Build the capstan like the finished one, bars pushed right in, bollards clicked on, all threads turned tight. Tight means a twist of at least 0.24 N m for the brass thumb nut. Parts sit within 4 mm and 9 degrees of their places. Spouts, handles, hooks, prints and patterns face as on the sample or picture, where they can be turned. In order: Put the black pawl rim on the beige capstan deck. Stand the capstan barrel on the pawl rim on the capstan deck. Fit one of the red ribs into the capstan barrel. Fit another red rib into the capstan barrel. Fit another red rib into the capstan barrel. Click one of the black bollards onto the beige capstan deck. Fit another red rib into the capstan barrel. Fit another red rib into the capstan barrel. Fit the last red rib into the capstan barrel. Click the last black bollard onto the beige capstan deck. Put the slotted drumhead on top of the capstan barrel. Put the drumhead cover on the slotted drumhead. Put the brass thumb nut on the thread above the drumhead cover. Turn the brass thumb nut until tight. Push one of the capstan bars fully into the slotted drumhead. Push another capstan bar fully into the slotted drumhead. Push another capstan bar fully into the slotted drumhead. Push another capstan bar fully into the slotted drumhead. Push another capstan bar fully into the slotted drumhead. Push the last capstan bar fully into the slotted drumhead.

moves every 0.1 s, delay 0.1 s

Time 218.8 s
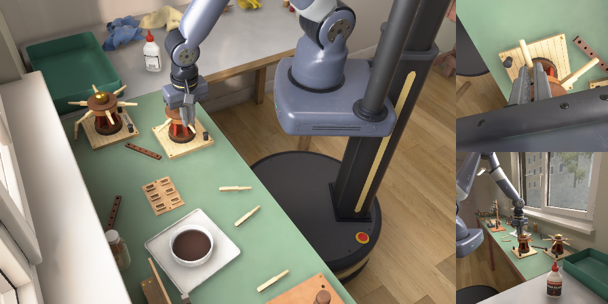C545 R474682457500600500412500452008e513551474

R498499505
hold
R499499502
R500499500
hold
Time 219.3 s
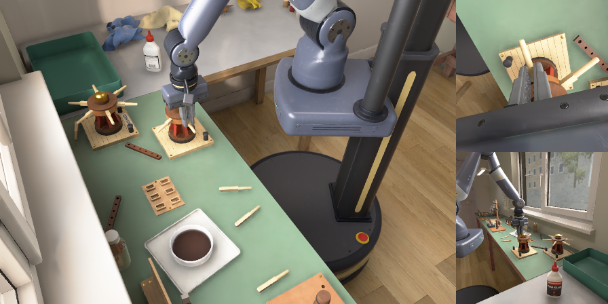C545 R474682457501600500412500452008e513551474

hold
R500499501500500501520
hold
hold
hold
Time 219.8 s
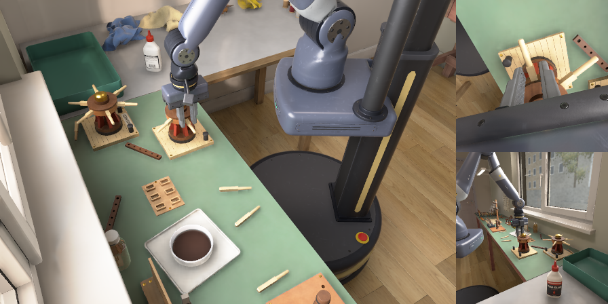C545 R474682458500600500412500452028e514551474

R501497500
R501492501
R503487499500497500500
R505483496500493500500
R509485489500489500500
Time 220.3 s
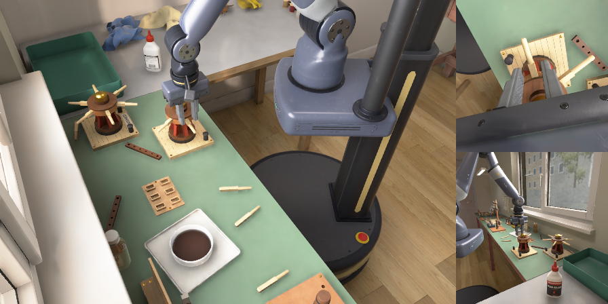C545 R475677457500600500415500448028e518548475

R515491482500485500500
R519498477500483500500
R521503476500483500500
R521506476500482500500
R520508477500482500500
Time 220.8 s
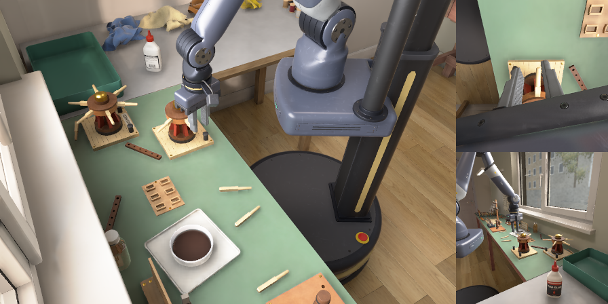C545 R485677445499600500435500424028e523546468

R520510478499483499500
R520511478499483499500
R519512477500482500500
R519513477500482500500
R519515478499482500500
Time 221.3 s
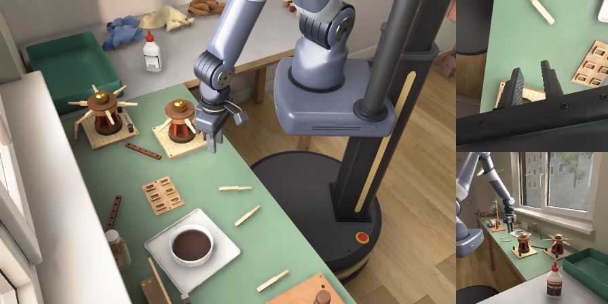C545 R495682434500600500460500408028e525549461

R518516479499482500500
R517517481500483500500
R516519482500483500500
R513520485499484500500
R510519489499486499500
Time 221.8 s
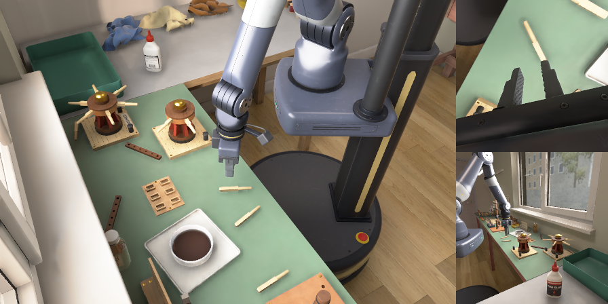C545 R505693422500600500495500400028e525556447

R507515493500490500500
R504511497500493500500
R501506499
hold
R500499501500500500500
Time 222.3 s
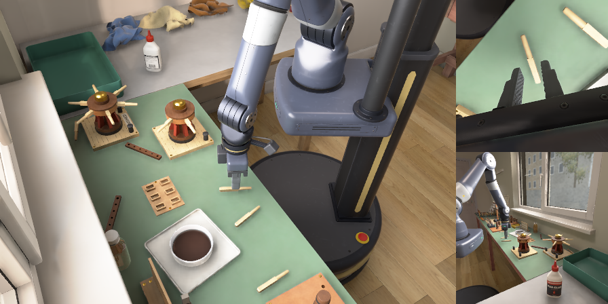C545 R506699420500600500507500400028e524560442

hold
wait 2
R501504501
R501509501
R500514501
R500515501
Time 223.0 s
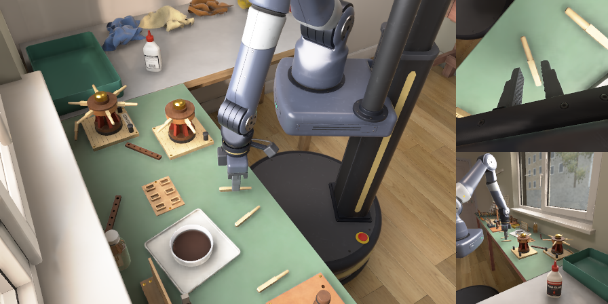C545 R507702420500600500507500400028e522563440

R500513500
R500508500
hold
hold
R500500501
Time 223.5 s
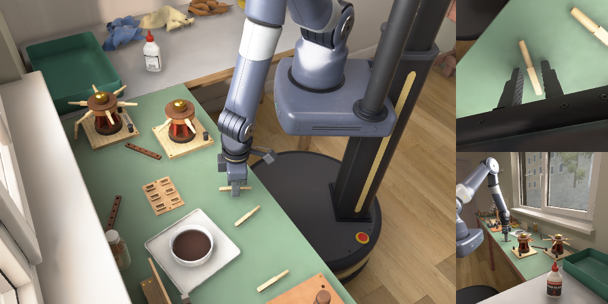C545 R506706420500600500507500400028e520566438

hold
R500499500500500500472
R501499500
hold
hold
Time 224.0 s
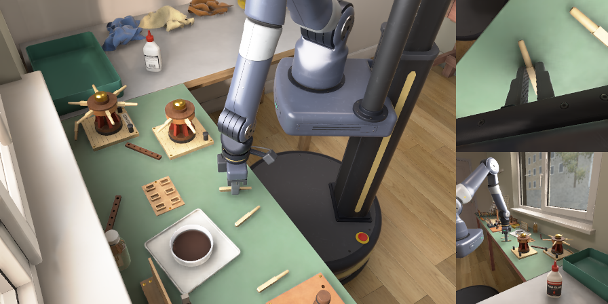C545 R507706420500600500507500400009e520566438

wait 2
R500499501
R500495501
R500489503
R499483511
R497479521499501500500
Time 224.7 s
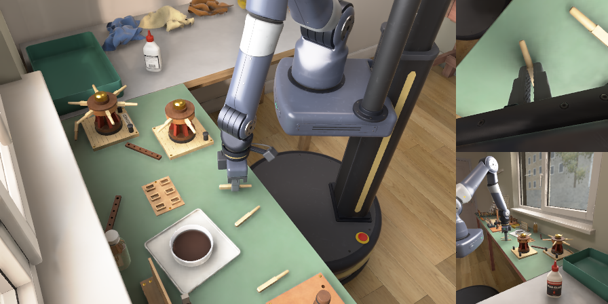C545 R506702422500600500507500400008e521563441

R496478532500502500500
R495478541500502500500
R493479546500502500500
R492481547500503500500
R491482547501503500500
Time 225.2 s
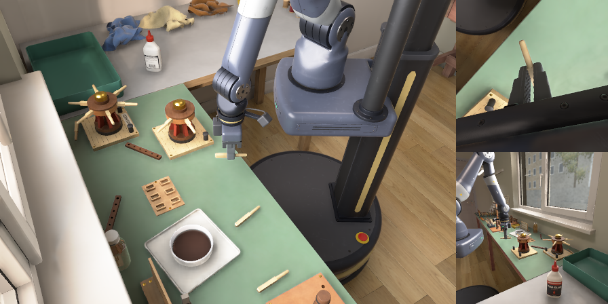C545 R502691443500600499503499400008e521551459

R490483547501502500500
R488484547501502500500
R487486544501502500500
R484489536501502500500
R482492526
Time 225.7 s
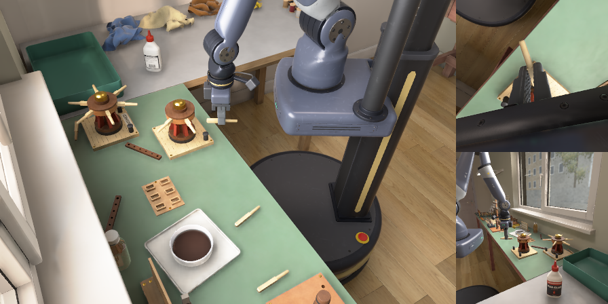C545 R496684464500600499499499400008e522546474

R484495515
R488498505
R494500500
R498500500
hold
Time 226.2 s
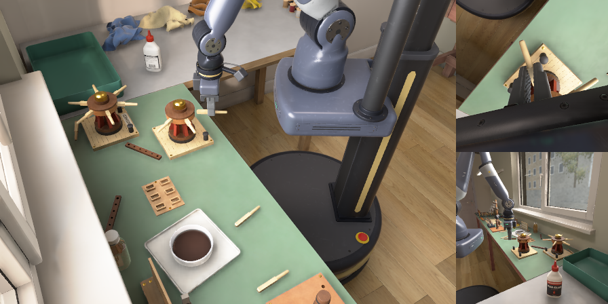C545 R490682469500600500498500400008e520545479

hold
R498500501
R495500501
R493499501
R493499501
R493500501
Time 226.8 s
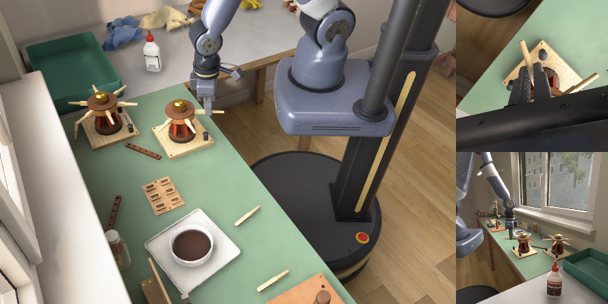C545 R488682469501600500498500400008e519546480

R490500501
R488499501
R487499501
R488500501
R488500501
